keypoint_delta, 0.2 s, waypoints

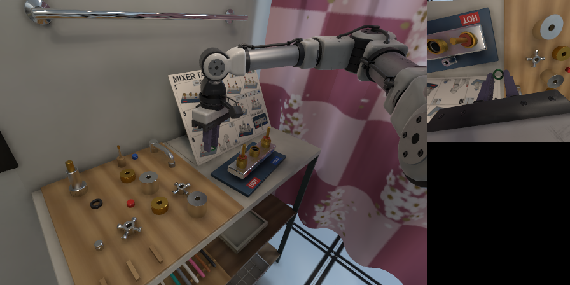R 9 337 527, 1 100 -1, -59 0 -81, 22. Base. Camera 451, 3 53 85, 100 -5 0

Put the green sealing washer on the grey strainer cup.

R549496517488500478512500516 B500500500
